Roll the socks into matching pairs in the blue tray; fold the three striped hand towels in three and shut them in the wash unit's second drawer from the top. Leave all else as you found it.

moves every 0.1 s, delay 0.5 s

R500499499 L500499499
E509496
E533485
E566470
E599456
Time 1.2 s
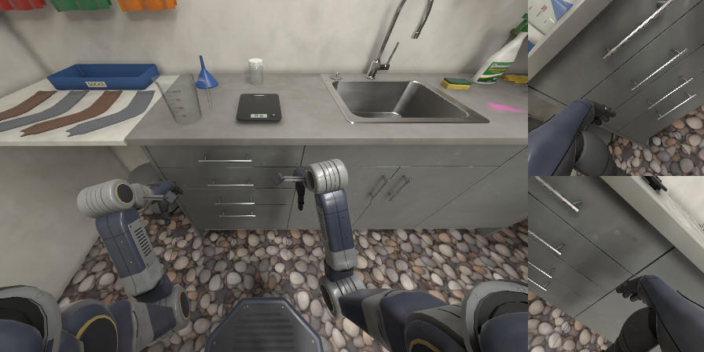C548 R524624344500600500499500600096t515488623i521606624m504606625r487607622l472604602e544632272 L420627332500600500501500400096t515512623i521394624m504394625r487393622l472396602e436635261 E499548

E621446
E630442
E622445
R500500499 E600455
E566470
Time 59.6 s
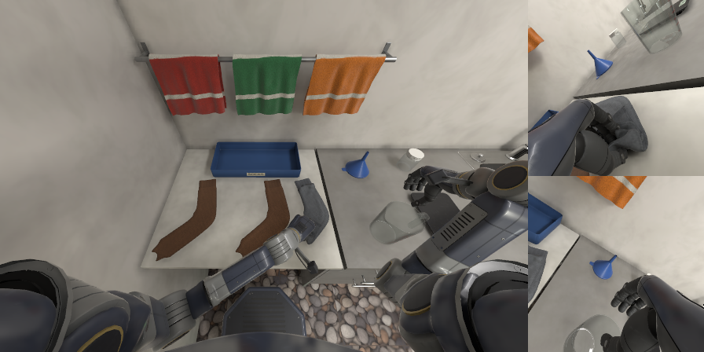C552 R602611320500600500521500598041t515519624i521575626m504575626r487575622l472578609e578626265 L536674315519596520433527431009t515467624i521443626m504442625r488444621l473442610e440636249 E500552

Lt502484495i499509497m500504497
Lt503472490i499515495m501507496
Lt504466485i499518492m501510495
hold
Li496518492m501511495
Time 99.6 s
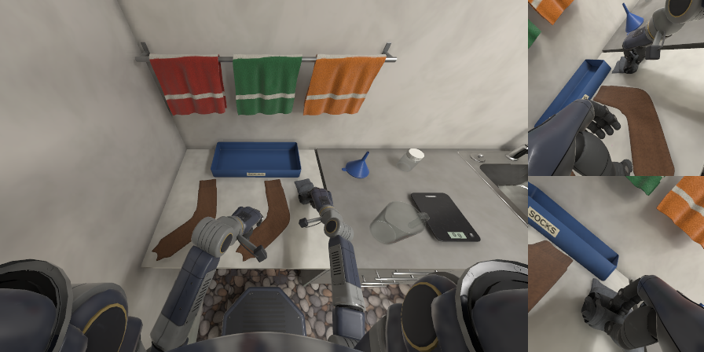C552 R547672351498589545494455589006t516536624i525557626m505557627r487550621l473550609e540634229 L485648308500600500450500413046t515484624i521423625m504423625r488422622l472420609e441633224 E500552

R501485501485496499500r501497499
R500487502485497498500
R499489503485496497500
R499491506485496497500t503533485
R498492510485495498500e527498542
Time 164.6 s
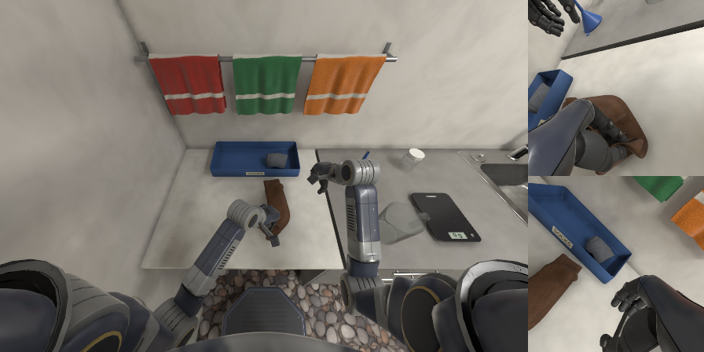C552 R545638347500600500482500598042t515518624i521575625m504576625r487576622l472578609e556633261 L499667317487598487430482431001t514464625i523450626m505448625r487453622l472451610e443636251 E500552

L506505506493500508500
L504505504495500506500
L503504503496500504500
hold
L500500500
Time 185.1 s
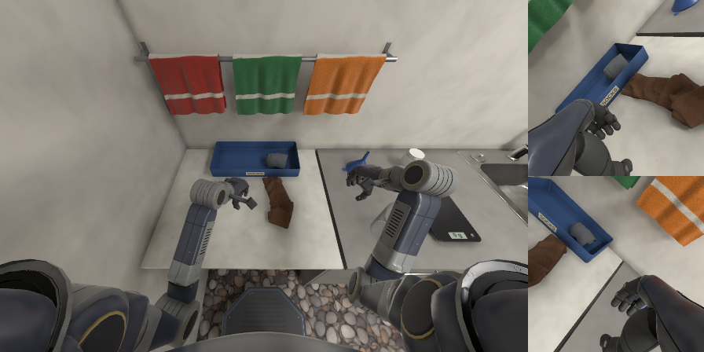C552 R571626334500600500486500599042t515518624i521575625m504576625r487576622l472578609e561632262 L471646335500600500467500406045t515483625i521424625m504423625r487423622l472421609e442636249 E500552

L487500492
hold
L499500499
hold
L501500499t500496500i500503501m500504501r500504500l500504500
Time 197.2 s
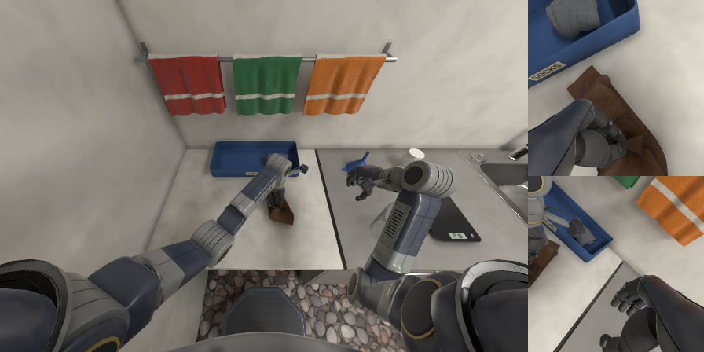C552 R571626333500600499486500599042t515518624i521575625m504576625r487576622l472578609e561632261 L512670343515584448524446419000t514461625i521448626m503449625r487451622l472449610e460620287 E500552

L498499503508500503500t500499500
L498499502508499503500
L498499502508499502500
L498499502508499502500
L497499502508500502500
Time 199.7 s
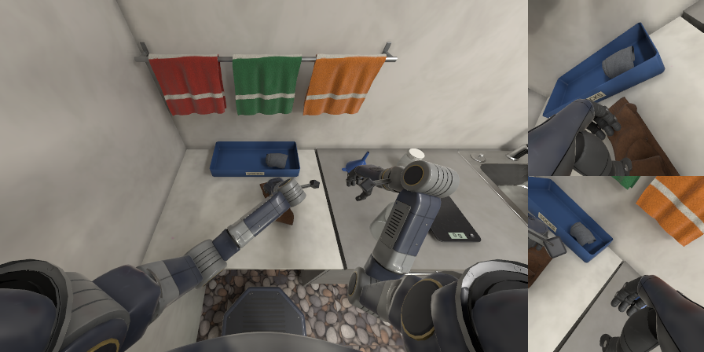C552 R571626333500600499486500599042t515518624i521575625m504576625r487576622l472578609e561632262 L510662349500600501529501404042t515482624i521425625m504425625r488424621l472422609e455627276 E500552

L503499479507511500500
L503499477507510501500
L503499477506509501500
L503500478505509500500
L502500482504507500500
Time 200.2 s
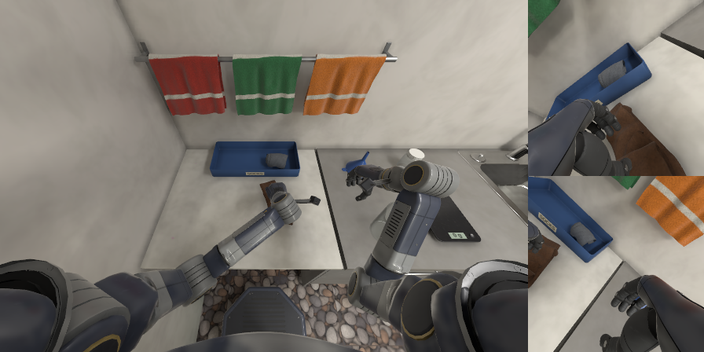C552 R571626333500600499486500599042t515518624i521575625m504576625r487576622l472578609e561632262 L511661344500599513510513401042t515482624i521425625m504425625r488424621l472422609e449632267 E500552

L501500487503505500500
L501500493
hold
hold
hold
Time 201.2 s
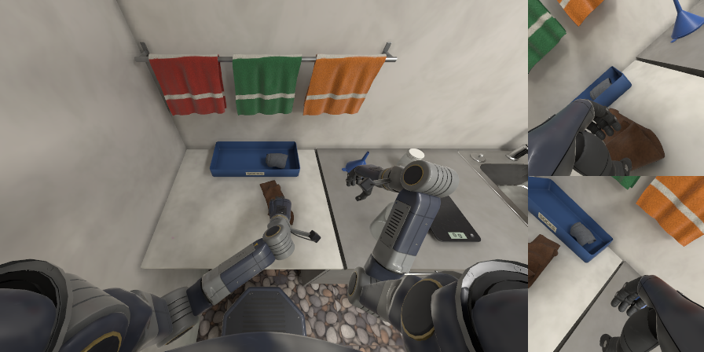C552 R571626334500600499486501599042t515518624i521575625m504576625r487576622l472578609e561632262 L514661330504596527487528405042t515482624i521425625m504425625r488424621l472422609e441636251 E500552

L499515499500502500500
L499513499
L499511499
L499508499
L499505499
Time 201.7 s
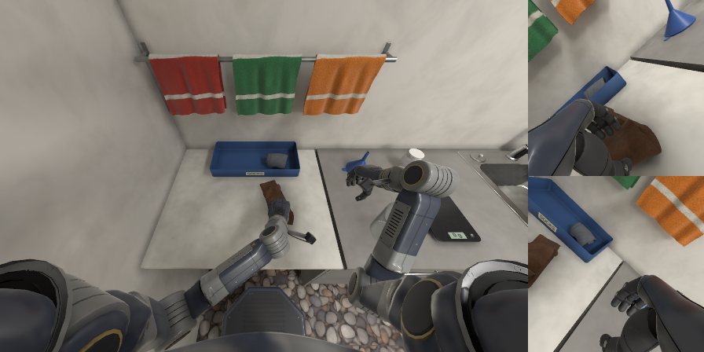C552 R571626334500600500486500599042t515518624i521575625m504576625r487576622l472578609e561632262 L513667331505596527481527406042t515482624i521425625m504425625r488424621l472422609e440636249 E500552

L499503499
hold
hold
L500502500502500499500t500496500i500503500m500504500r500504500l500503500
L500502501504500499500t500495500i500504500m500505500r500505500l500504500
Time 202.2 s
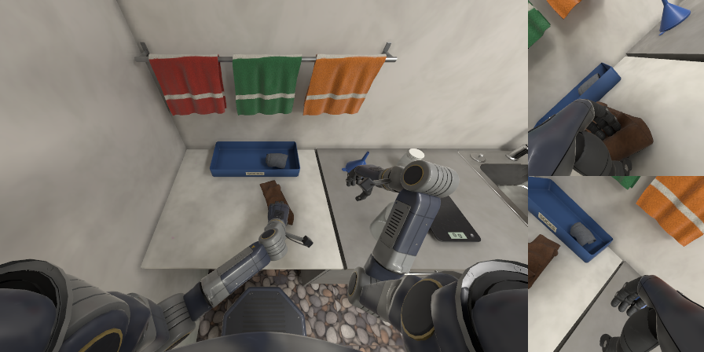C552 R571626334500600500486500599042t515518624i521575625m504576625r487576622l472578609e561632262 L513673331505596527480527406042t515482624i521425625m504425625r488424621l472422609e440636247 E500552

L499502501504500500500i500504500m500505500l500504500
L500502501504500499500t500496500i500504500m500505500r500505500l500504500
L500502501504500499500t500497500i500504500m500505500r500504500l500505500
L500502501504500499500t500497500i500504500m500505500r500504500l500505500
L500502501505500499500t500497500i500504500m500505500r500505500l500505500
L500502501505500499500t500497500i500504500m500505500l500506500
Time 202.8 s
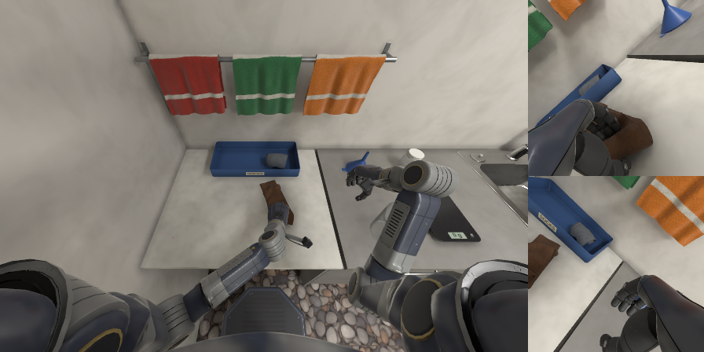C552 R571626334500600500486500599042t515518624i521575625m504576625r487576622l472578609e561632262 L514673331506595529480530407037t515479624i521427625m504428625r488427621l472425609e440636247 E500552

L500502501504500499500t500497500i500504500m500505499r500505500l500506500
L499502502504500499500t500497500i500504500m500506499r500505500l501506500
L499502502504500499500t500497500i500504500r500505500l501506500
L500502501504500500500t500497500i500504500m500505500r500505500l500506500
L500502500503500500500t500497500i500505500m500505500r500505500l500506500
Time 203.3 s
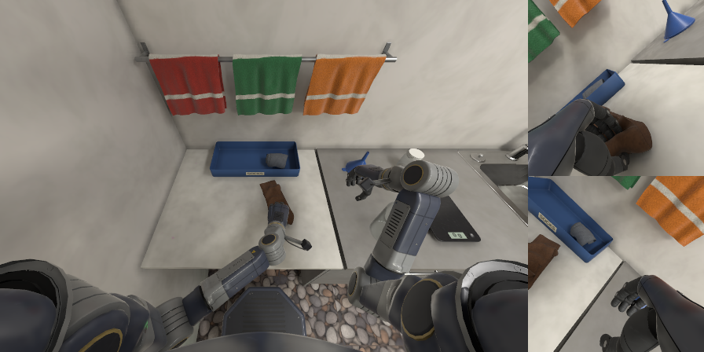C552 R571626334500600500486500599042t515518624i521575625m504576625r487576622l472578609e561632262 L514673333508593537481538409025t515473624i521433625m504434626r488434621l472432609e439636245 E500552

Lt500496500i500505500m500505500r500505500l500506500
Li500506499m500506499r500505500l500506500
Lt499500500i500507499m500507499r500506500l500506500
Lt500500499i500507499m500507499r500506500
Lm500502499r500507499
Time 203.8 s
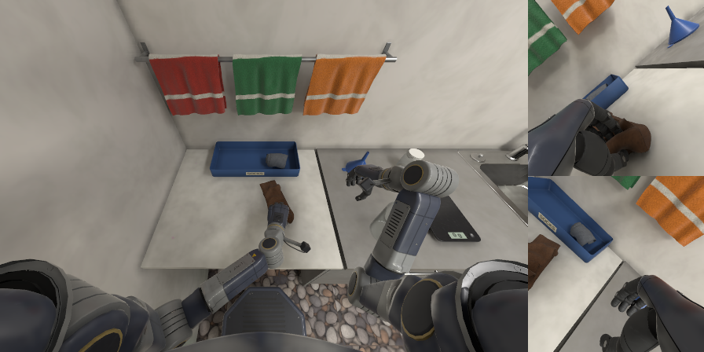C552 R571626334500600500486500599042t515518624i521575625m504576625r487576622l472578609e561632262 L514673334509590544481545412016t515470624i521438625m504440625r487441622l472442610e439636244 E500552

Lt500499500i500507499
Li500504499m501503499r501503499l500499499
Lt501487497i499508497m501507498
Lt502475492i498514494m501510496r501503499l500499500
Lt503467486i498519491m501512494
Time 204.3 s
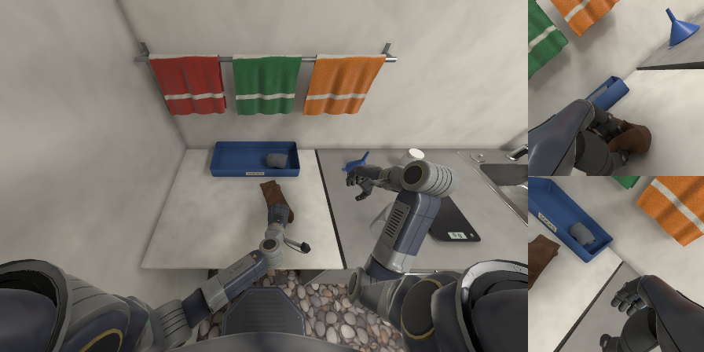C552 R571626334500600500486500599042t515518624i521575625m504576625r487576622l472578609e561632262 L514673335510589545481546413012t515471624i521443626m503445627r487448623l472451610e439636244 E500552

Lt503468487l500501500
Li499519492r501506497
L499501498498499500500
L499498499495498501500t504469487i499520492m500512495
L499494500492497501500m500512495
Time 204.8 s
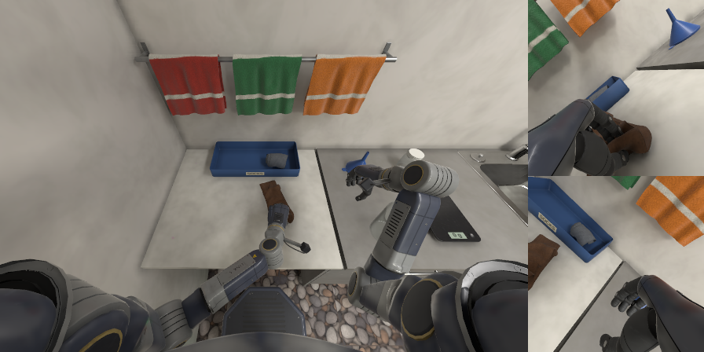C552 R571626334500600500486500599042t515518624i521575625m504576625r487576622l472578609e561632262 L514673335510589545481546413009t515470624i521445626m504446626r487450623l472450609e439636244 E500552

L500490501489496501500t503468487i500520492m500512495
L500487502487496502500t502467486m501513494
L500486503486496503500t502466486i494519492
L500487504486495502500i497521491m501513494
L500489505486495501500i498521491
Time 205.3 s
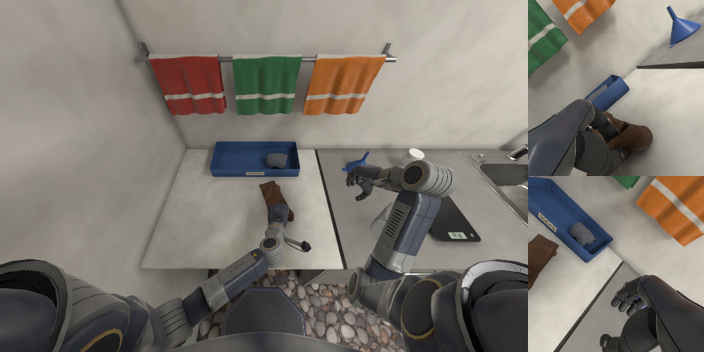C552 R571626334500600500486500599042t515518624i521575625m504576625r487576622l472578609e561632262 L514672335508590542482543412007t515468624i519445626m505447626r487452622l472451609e439636245 E500552

L499490507486494501500
L499491509486493501500t502465485
L498492512486492500500
L498493514486492500500i499520491
L497494515487492500500e513486531
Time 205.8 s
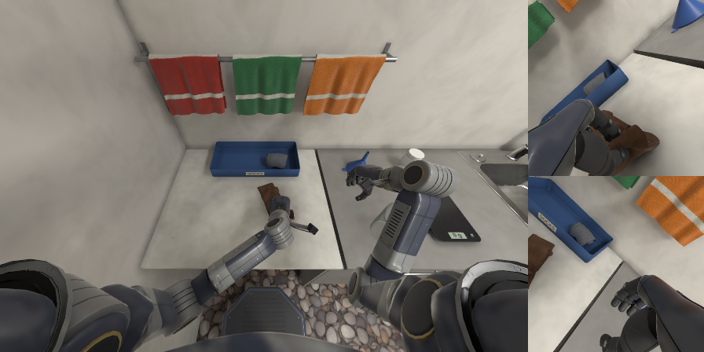C552 R571626334500600500486500599042t515518624i521575625m504576625r487576622l472578609e561632262 L514667335503598520489521403006t517469625i520447626m506449626r487453621l472451609e444635257 E500552

L497496515487492500500
L496498515487492499500
L496499514488493498500
L495501514488493498500t503464485m498512494
L495503515488493498500
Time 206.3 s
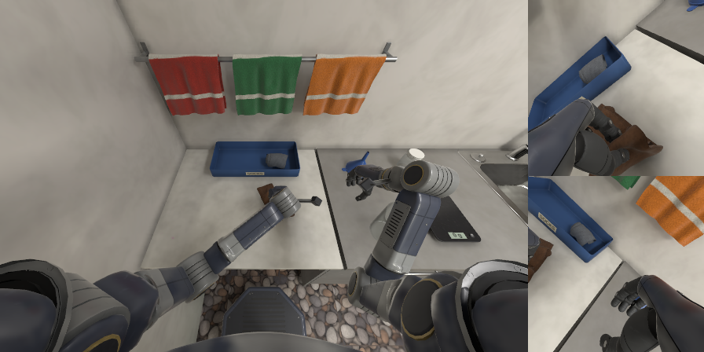C552 R571626334500600500486500599042t515518624i521575625m504576625r487576622l472578609e561632262 L514663340501600494502494400006t516470625i520448626m507450626r487454621l472451609e451630272 E500552

L494504515489493498500r501503499
L493505514489493498500t503463485i498520491m501512494
L494506513490493497500
L495506512491494497500i498520491
L495507510492496498500t503462484
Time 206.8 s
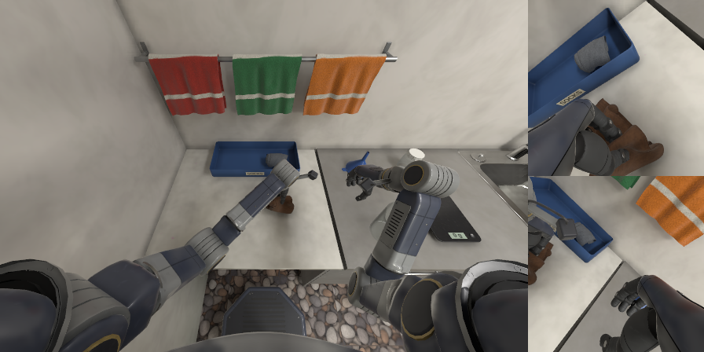C552 R571626333500600500486500599042t515518624i521575625m504576625r487576622l472578609e561632262 L512662348505595470515470406006t516470625i520448626m506450626r487454621l472451609e457622285 E500552

L495507509494497498500
L495507507496497498500i498520491
L496505504497498499500
L498503501498499500500
L499500500t504461484
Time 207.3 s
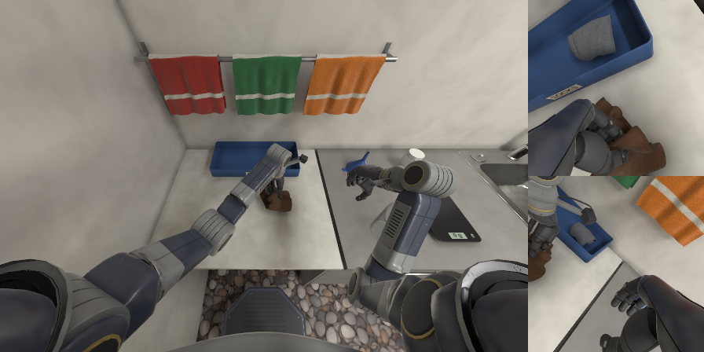C552 R571626333500600500486500599042t515518624i521575625m504576625r487576622l472578609e561632261 L510665355514587452525450417006t516471626i522449626m503451627r488454621l472451609e461614294 E500552

L499500499500499500500
Li498520491
hold
hold
Lt504460483
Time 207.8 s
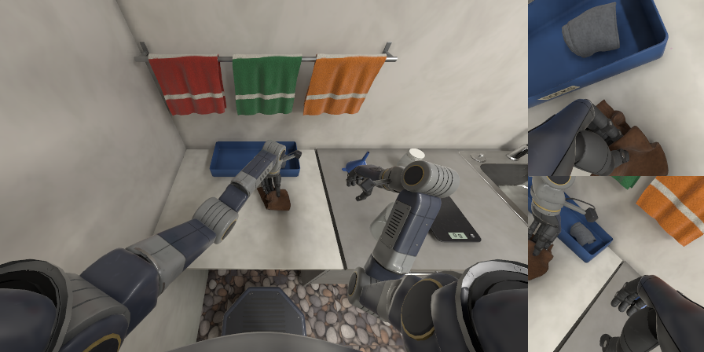C552 R571626333500600500486500599042t515518624i521575625m504576625r487576622l472578609e561632261 L509668358518582446527443422006t515471626i520449626m503451626r488455621l472451609e464608298 E500552

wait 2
L498499500503500501500
L497498502507500502500t503466487i498513494m501506496r500498500l499496501
L497498502508500503500t501486495i499496499m500489500r499484502l498485502
L498498502508500503500t499506499i499478501m501480499r499476501l499478501
L498499502508500503500t499514499i498479500m501482499r500476500l501479500
L498498502508499502500t499516500i497483499m501486498r501485499
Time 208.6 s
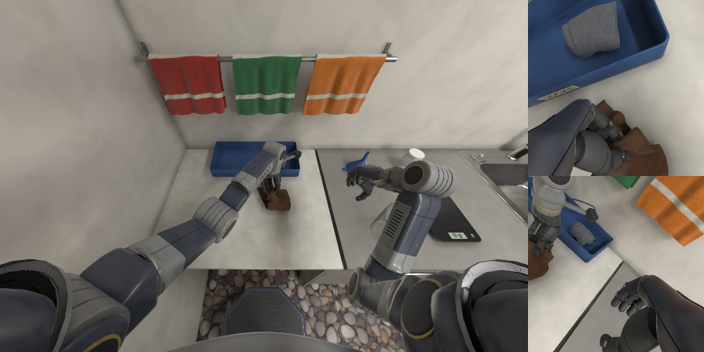C552 R571626333500600500486500599042t515518624i521575625m504576625r487576622l472578609e561632261 L509669359519582446527443422006t515471626i522450625m503451626r488455621l472451609e463609298 E500552

L498499502508499502500t500509499i498491498m500491499r501492499l502492499
L497499502508500503500t500502500i499496500
L497499502507500503500t500499500i500499500m500498500r500499500
L498498503508500503500
L498498502508500503500
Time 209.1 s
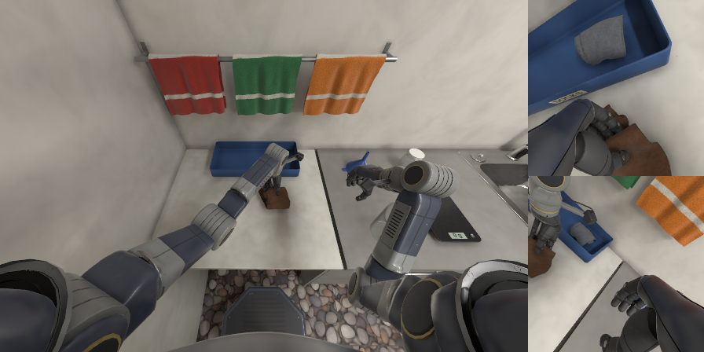C552 R571626333500600500486500599042t515518624i521575625m504576625r487576622l472578609e561632261 L508668361514590458530456416027t515474625i523432626m504433626r487432622l471430611e462612295 E500552

L498499502508500502500
L498499502508500502500
L498499502507499503500
L498498502508499503500
L498499502507500502500
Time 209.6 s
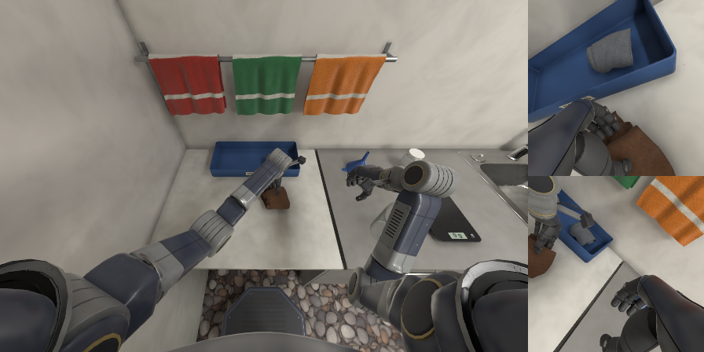C552 R571626333500600499486500599042t515518624i521575625m504576625r487576622l472578609e561632261 L507668364509596473532472410043t515482624i521425625m504424625r488424622l473422610e460616292 E500552

L498499501504500501500
hold
hold
L499496498502500501500
L500491498503500501500
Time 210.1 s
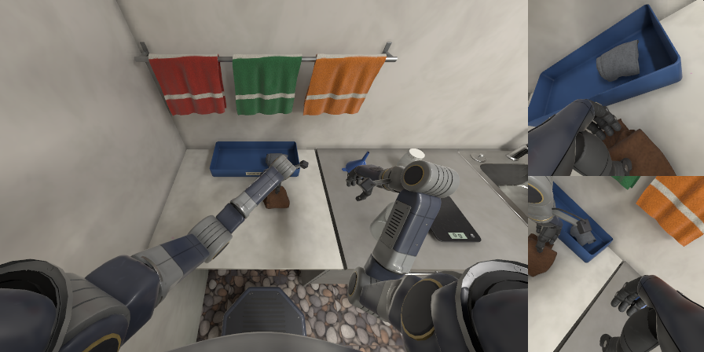C552 R571626333500600500486500599042t515518624i521575625m504576625r487576622l472578609e561632261 L506668366504599488534487407043t515482624i521425625m504424625r488424622l473422610e458619289 E500552

L500486497504500501500
L500484496505500502500
L500487495506501502500
L500491494506503502500
L500495493506505502500
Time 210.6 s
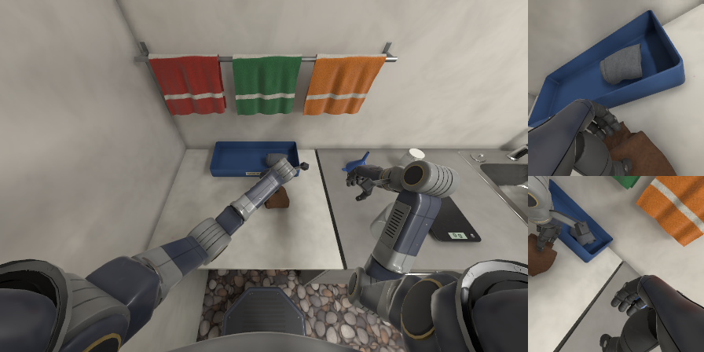C552 R571626333500600499486500599042t515518624i521575625m504576625r487576622l472578609e561632261 L506667366503600491534490407043t515482624i521425625m504424625r488424622l473422610e458619289 E500552

L501498490507507501500
L501498488507508501500
L501498486506508501500
L502498483506508501500
L502499481507508501500
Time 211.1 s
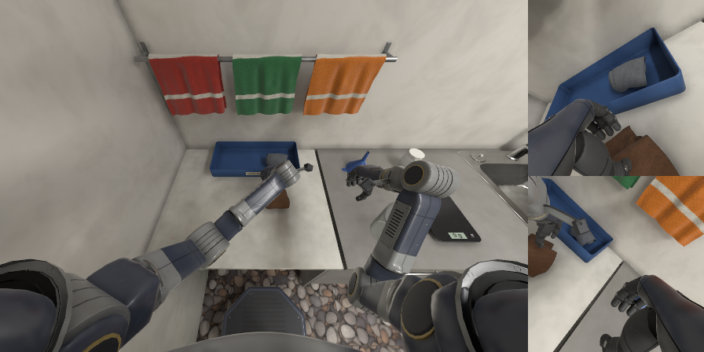C552 R571626333500600500486500599042t515518624i521575625m504576625r487576622l472578609e561632261 L506661365500600501533501405043t515482624i521425625m504424625r488424622l473422610e457621286 E500552

L502500479507508501500
L502500477506509501500
L502499477506508501500
L502499479505506501500
L502500483504505501500
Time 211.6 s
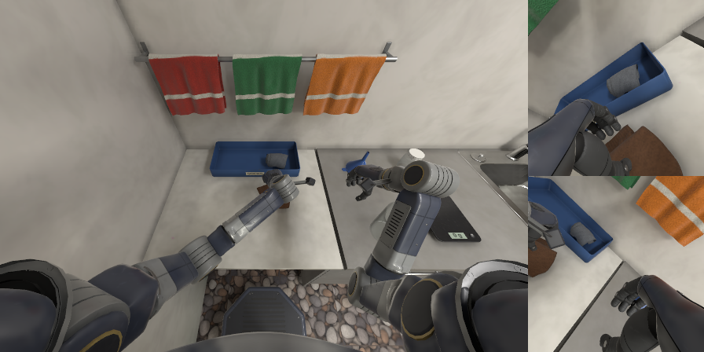C552 R571626333500600499486500599042t515518624i521575625m504576625r487576622l472578609e561632262 L508660359498599513519513403043t515482624i521425625m504424625r488424622l473422610e451627278 E500552

L501500487503504500500
L500500493
hold
hold
L498503500501499500500
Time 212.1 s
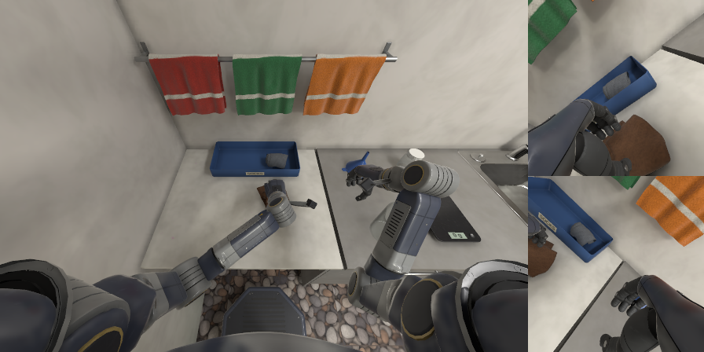C552 R571626333500600500486500599042t515518624i521575625m504576625r487576622l472578609e561632262 L509659348499597525504525403043t515482624i521425625m504424625r488424622l473422610e446632266 E500552

L498506500501498500500
L497509500501497500500
L497511501502496500500
L498513501502495500500
L499514500502496500500
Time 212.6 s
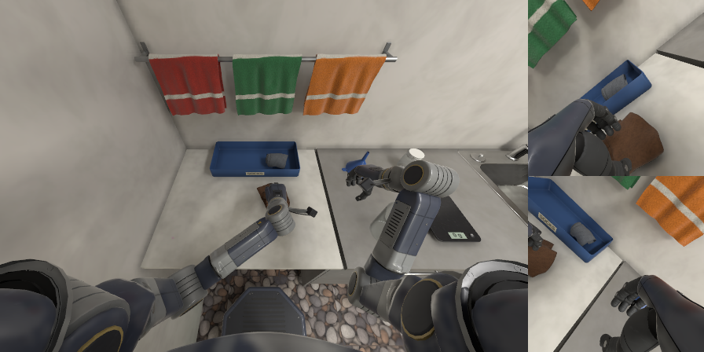C552 R571626334500600500486500599042t515518624i521575625m504576625r487576622l472578609e561632262 L510660345500596527500527404043t515482624i521425625m504424625r488424622l473422610e444634263 E500552

L499514500501497500500
L499513499
L499510499
L499508498
L499506499
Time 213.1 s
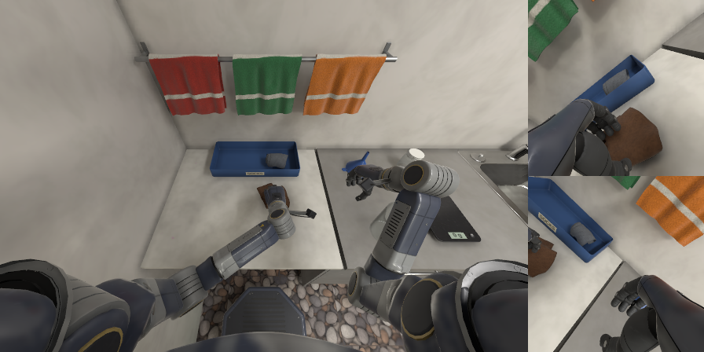C552 R571626334500600500486500599042t515518624i521575625m504576625r487576622l472578609e561632262 L509665346498595530506530405043t515482624i521425625m504424625r488424622l473422610e445634263 E500552

L499505499
hold
L499501499
hold
hold
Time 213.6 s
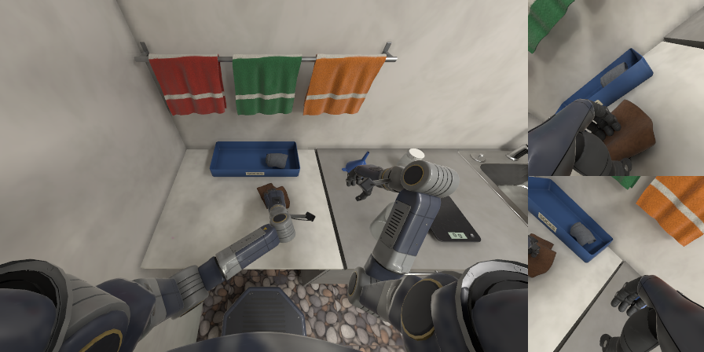C552 R571626334500600500486500599042t515518624i521575625m504576625r487576622l472578609e561632262 L509672346497595531509531405043t515482624i521425625m504424625r488424622l473422610e445634263 E500552

L499501500502500500500t500495500i500504500m500504500r500505500l500503500
L499501501503500501500
L499501502504500501500i500504500m500504500r500505500l500504500
L499501502504500500500t500496500i500504500m500504500r500505500l500504500
L499501501504500500500i500504500m500504500r500505500l500504500
L498501501504500500500t500497500i500504500m500504500r500505500l500504500
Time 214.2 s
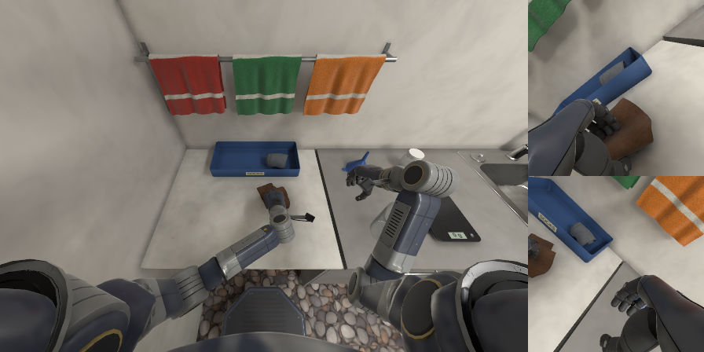C552 R571626334500600500486500599042t515518624i521575625m504576625r487576622l472578609e561632262 L509673346497595531509531405042t515481624i521425625m504424625r488424622l473422610e445634263 E500552

L499501501504500500500t500497500i500504500m500504500r500505500l500505500
L499501502504500501500t500497500i500504500m500504500r500505500l500505500
L499501502504500501500t500497500i500505500m500504500r500505500l500506500
L499500502504500500500t500497500i500505500m500504500r500505500l500506500
L499500501504500500500t500496500i500505500m500504500r500505500l500506500
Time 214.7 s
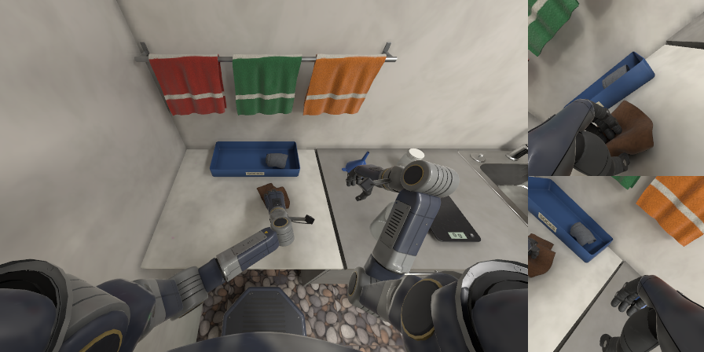C552 R571626334500600500486500599042t515518624i521575625m504576625r487576622l472578609e561632262 L509673348496593538509538408028t515474624i521431625m504432625r488433622l472429610e445634262 E500552

L498500501504500500500i500505500m500504500r500506500l500506500
Lt500496500i500506500m500504500r500506500l500506500
L499500500t500495500i500506500m500504500r500506499l500506500
Lt500494500i500507499m500504500r500506499l501506500
Lt500493499i500508499m500505500r500506500l501506499
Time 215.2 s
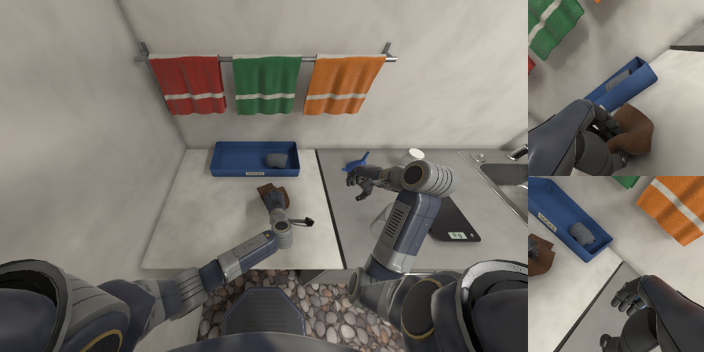C552 R571626334500600500486500599042t515518624i521575625m504576625r487576622l472578609e561632262 L508673349496590544508544411018t515470624i521438625m504438625r488440622l472437610e445634262 E500552

Lt500497499i500508499m500505500r500505500l500505499
Li500503499m500506500
Lm500506499
Lm500507499
L499501499m500507499
